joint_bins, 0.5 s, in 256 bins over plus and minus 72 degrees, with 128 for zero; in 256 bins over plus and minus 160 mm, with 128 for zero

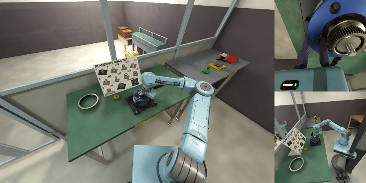R joints 33 79 97 112 139 -111 -21, 507 131 104, 1 1 -100, 67 74 1, 24. Torso joints 543. Base. Head 2 46. Camera 21 186 672, 70 2 -72, 3 -100 0

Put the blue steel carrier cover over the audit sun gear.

128 129 127 128 127 128 128 141 128 128 128 128 128 128
